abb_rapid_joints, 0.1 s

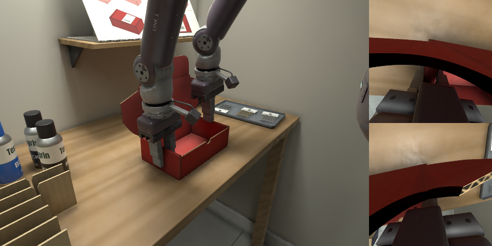R joints -18 54 22 74 -13 33 28, 495 -78 79, 0 -13 -99, 2 -99 13, 0. L joints -7 57 25 76 15 22 -5, 486 117 33, 0 -10 -100, 2 -99 10, 32. Torso joints 754. Base. Camera 129 446 347, 60 -68 -41, -75 -67 2
T_ROB_R: MoveAbsJ [-17.8,53.6,22.2,73.7,-13.1,33.4,27.7], vmax, fine, tool0;
T_ROB_R: g_MoveTo 0.0;
T_ROB_L: MoveAbsJ [-6.8,56.7,24.7,76.3,14.7,22.4,-5.4], vmax, fine, tool0;
T_ROB_L: g_MoveTo 32.1;
Set_torso [753.5];
Set_base [0.0,0.0,0.0];

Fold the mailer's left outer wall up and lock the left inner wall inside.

T_ROB_R: MoveAbsJ [-17.7,54.8,22.2,73.0,-12.4,33.0,26.9], vmax, fine, tool0;
T_ROB_L: MoveAbsJ [-11.2,60.2,21.6,75.4,-10.0,24.3,21.8], vmax, fine, tool0;
T_ROB_L: g_MoveTo 19.1;
Set_torso [752.6];
Set_base [0.0,0.1,0.0];
